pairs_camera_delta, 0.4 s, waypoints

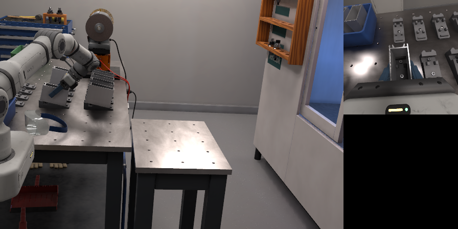R -537 -97 1954, -77 63 11, -12 -31 94, 44. Camera 615, 8 -95 -31

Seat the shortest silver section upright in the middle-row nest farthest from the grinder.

position x=-1 y=+2 z=+1 grip=+17
